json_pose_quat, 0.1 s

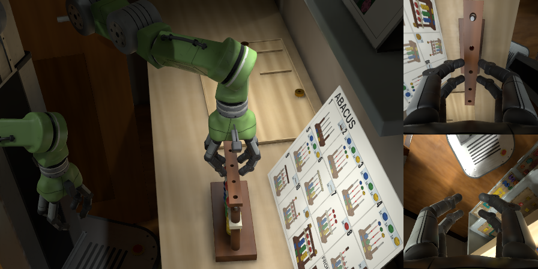R 168 -186 42, 0 0 -100, 46 89 0, 30, tips 18 -23 146, 18 23 147, -18 23 147, -18 -23 147. L 525 -78 190, 0 0 -100, -95 -32 0, 23, tips 19 20 146, 18 -19 146, -18 -19 146, -18 20 146. Base. Camera 721 -854 982, -24 71 -66, 96 29 -4
{"right": {"position": [0.168, -0.186, 0.042], "rotation": [0.000, 0.235, 0.972, 0.000], "gripper": 0.030, "thumb": [0.018, -0.023, 0.146], "index": [0.018, 0.023, 0.147], "middle": [-0.018, 0.023, 0.147], "ring": [-0.018, -0.023, 0.147]}, "left": {"position": [0.525, -0.078, 0.190], "rotation": [0.002, -0.814, 0.581, 0.000], "gripper": 0.023, "thumb": [0.019, 0.020, 0.146], "index": [0.018, -0.019, 0.146], "middle": [-0.018, -0.019, 0.146], "ring": [-0.018, 0.020, 0.146]}, "base": [0.000, 0.000, 0.000]}

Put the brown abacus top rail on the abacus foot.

{"right": {"thumb": [0.018, -0.023, 0.147]}, "left": {"position": [0.525, -0.079, 0.189], "gripper": 0.008, "thumb": [0.019, 0.016, 0.145], "index": [0.018, -0.012, 0.144], "middle": [-0.018, -0.011, 0.143], "ring": [-0.018, 0.012, 0.143]}}
